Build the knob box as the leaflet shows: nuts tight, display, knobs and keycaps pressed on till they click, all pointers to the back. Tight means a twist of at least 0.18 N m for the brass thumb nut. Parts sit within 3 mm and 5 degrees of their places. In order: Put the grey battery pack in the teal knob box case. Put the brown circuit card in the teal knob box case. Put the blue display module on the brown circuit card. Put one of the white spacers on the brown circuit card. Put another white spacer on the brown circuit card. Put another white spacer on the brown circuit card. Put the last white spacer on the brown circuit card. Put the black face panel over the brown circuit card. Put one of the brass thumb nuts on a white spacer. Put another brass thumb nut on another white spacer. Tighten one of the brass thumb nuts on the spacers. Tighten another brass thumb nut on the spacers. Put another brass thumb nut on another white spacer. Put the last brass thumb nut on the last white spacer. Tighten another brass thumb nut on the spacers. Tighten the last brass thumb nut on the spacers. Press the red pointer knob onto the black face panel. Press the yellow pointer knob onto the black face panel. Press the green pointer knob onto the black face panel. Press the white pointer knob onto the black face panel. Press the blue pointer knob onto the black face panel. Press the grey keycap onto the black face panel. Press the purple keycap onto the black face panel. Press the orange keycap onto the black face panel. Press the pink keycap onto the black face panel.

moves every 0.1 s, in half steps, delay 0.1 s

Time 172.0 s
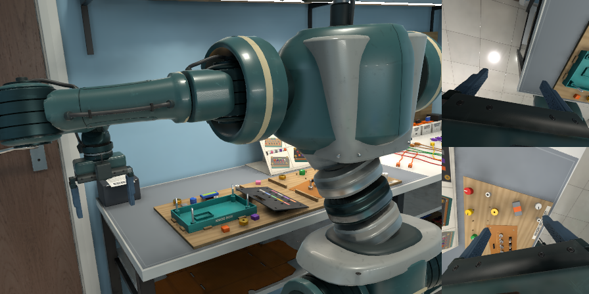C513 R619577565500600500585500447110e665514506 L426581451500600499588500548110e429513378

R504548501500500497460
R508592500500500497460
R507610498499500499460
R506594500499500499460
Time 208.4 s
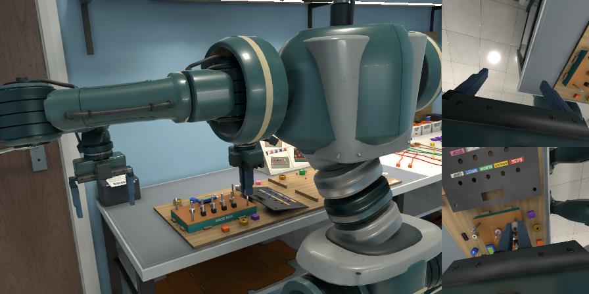C513 R511592495501600500550500413012e577543528 L426581451500600499588500548110e429513378

R499520499
R500520500
R500512500
hold
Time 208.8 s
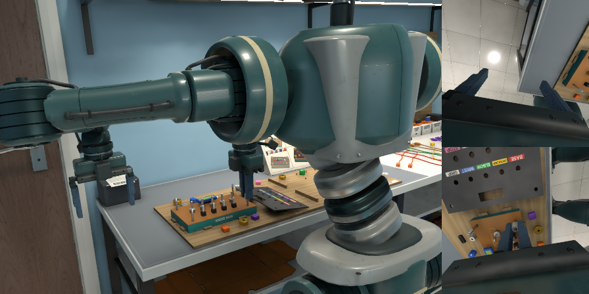C513 R510595495501600500550500413012e578544527 L426581451500600499588500548110e429513378

R500502500
hold
R500500500
R500502500
R500512500
R500524500
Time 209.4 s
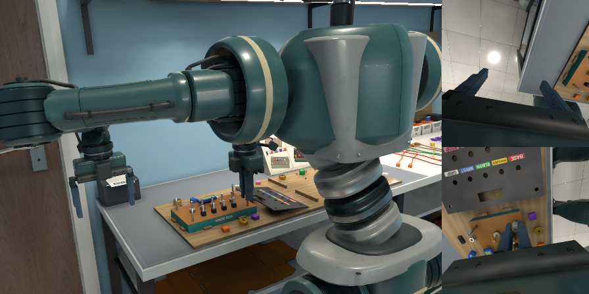C513 R510596495501600500550500413012e578544527 L426581451500600499588500548110e429513378

R500524500
R500516500
hold
hold
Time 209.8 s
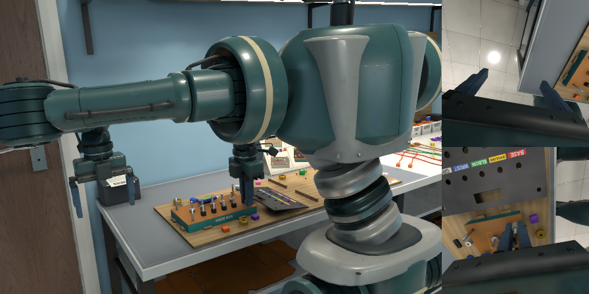C513 R510600495501600500550500413012e578546527 L426581451500600499588500548110e429513378

R500502500500498500514
R500502500500500500509
hold
hold
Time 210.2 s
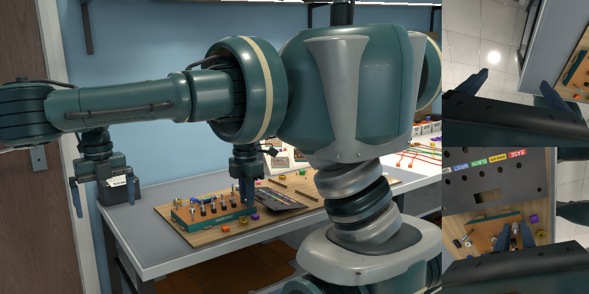C513 R510600495501600501550500413021e578546527 L426581451500600499588500548110e429513378

R500496500
R500482500
R500466500
R500458500
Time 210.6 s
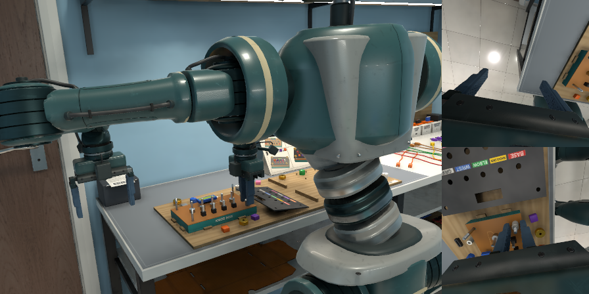C513 R510598495501600501550500413021e578545527 L426581451500600499588500548110e429513378

R501458501500500500503
R513466512
R530476527500498500503
R555488553
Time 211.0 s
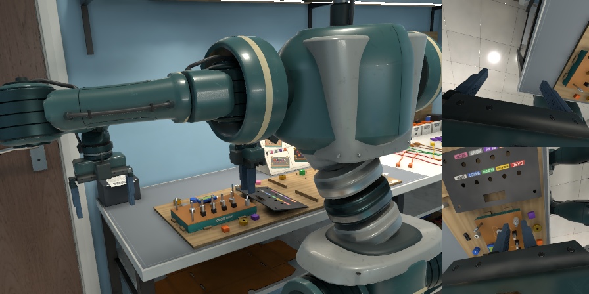C513 R512590496501600501550500413027e578542529 L425581451500600499588500548110e429513378

R578496571500500500500
R590504582
R593506585
R595508586
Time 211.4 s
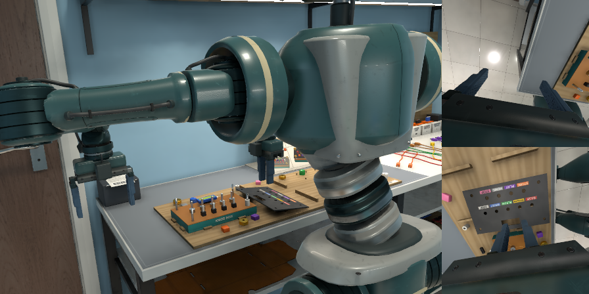C513 R528589511500600501550500414027e597539534 L426581451500600499588500548110e429513378

R593508585
R595508586
R593506585
R592506586
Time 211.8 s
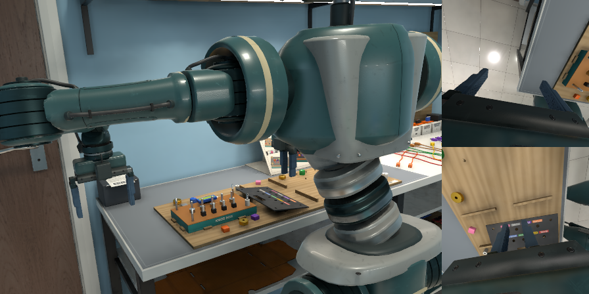C513 R548591530500600500551500414027e621534533 L426581451500600499588500548110e429513378

R592506586
R593508588
R593508585
R593508585
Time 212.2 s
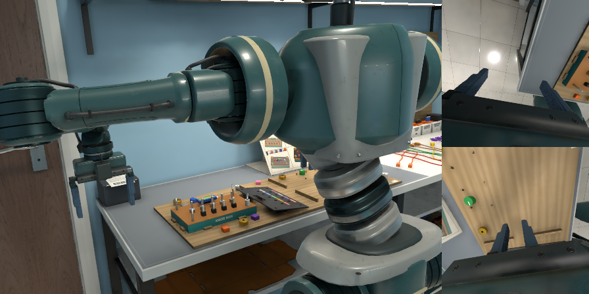C513 R568592548501600500551500414027e638529528 L426581451500600499588500548110e429513378

R595506586
R593506588
R592506586
R593508588
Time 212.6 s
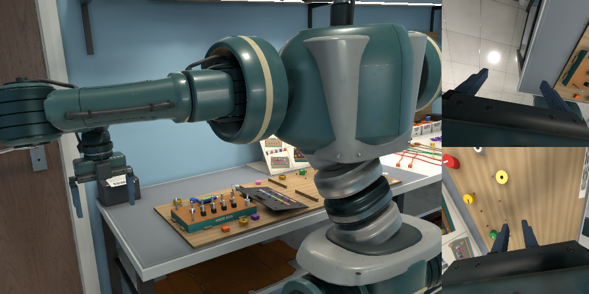C513 R588594566501600500550499414027e647526523 L426581451500600499588500548110e429513378

R592508586
R589510584
R580512575
R559516554
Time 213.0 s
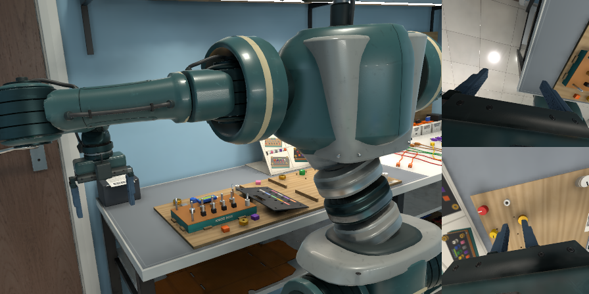C513 R607596584501600499550499414027e647525522 L426581451500600499588500548110e429513378

R530518530
R509514511
hold
R500502500
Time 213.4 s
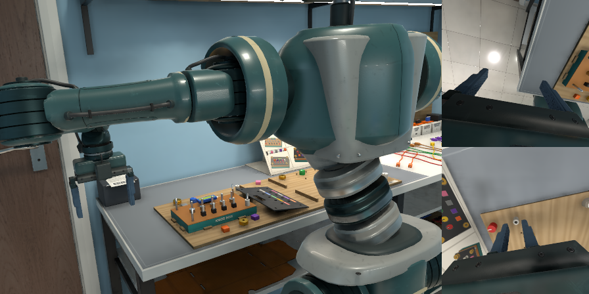C513 R613598589501600499551499414027e645527524 L426581451500600499588500548110e429513378

R500500500501500499500
hold
hold
hold
